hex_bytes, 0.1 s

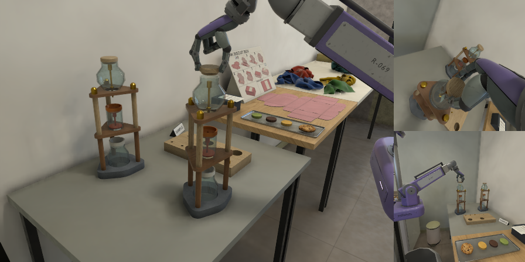R 35 158 795, 0 100 0, -93 0 36, 49, tips 15 13 122, 24 76 123, 6 78 123, -8 28 65, -17 31 56. Base. Camera 587, 1 40 92, 100 -2 0

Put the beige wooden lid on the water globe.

7F8804818800800800A28800800800800800800800800800800800800800800800800800800
